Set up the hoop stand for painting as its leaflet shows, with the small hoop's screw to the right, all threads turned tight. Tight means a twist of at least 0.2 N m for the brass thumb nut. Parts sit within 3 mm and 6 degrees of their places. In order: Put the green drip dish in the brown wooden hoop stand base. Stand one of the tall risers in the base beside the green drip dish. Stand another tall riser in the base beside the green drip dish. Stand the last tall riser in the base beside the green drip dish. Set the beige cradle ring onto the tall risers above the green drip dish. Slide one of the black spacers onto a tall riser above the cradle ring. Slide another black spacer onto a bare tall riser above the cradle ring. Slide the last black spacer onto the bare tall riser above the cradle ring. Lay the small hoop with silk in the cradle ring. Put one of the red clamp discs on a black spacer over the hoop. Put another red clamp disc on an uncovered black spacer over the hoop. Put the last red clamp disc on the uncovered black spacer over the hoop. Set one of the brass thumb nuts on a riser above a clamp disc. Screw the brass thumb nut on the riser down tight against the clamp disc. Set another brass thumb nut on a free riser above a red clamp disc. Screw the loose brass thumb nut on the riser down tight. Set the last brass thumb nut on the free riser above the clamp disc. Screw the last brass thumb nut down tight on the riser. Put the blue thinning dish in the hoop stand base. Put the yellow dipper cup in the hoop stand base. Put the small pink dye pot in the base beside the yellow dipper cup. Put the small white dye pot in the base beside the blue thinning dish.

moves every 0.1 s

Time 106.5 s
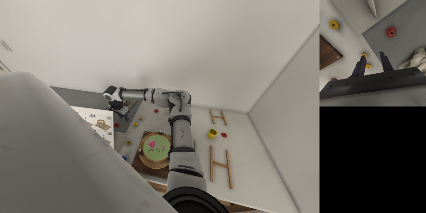C543 R435646368505600507410501544040e519576332

R443513505494480503500e449517502
R452518503495481503500e455518500
R465523502496484502500e464520498
R481521502497490501500e477513498
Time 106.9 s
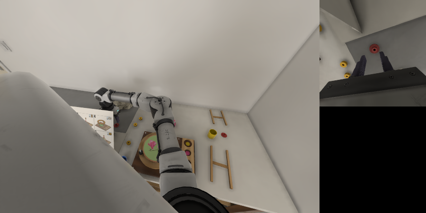C543 R417654369500600501402500521040e501584332

R493518501e489510499
R499510501
R500504500
hold
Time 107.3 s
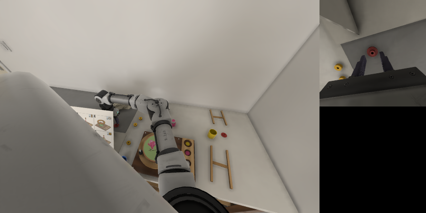C543 R416658369500600500402500520040e498586331

hold
hold
R501505500
R501510500
R501515501
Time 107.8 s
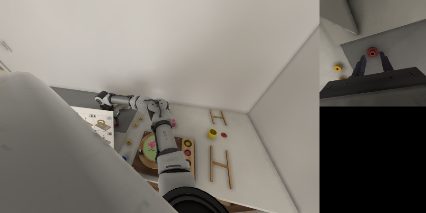C543 R417660369500600500402500520040e498588331

R501515501
R500512500
R500508500
hold
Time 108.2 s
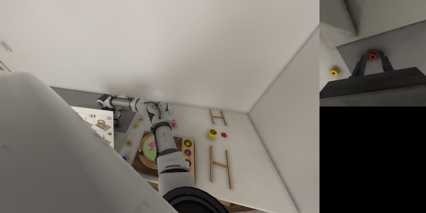C543 R417665369500600500402500520040e498590331

hold
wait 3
R500500500500500500460
hold
hold
